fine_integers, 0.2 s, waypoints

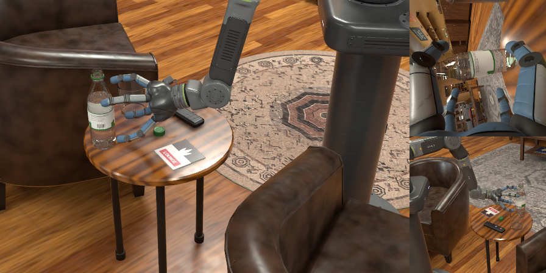R 637 232 610, 96 -1 -29, -20 71 -68, 134, tips 0 -76 147, 74 0 147, 0 74 147, -74 0 147. Camera 354 1509 1433, 4 -82 -57, -100 -7 2
63687,23242,60978,-7153,17632,-5496,13351,0,-7562,14696,7387,-1,14713,1,7389,14712,-7387,0,14713

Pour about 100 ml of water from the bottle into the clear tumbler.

65693,23228,59815,-6744,16568,-5835,12728,0,-7262,14696,7123,0,14713,1,6989,14712,-7123,0,14713
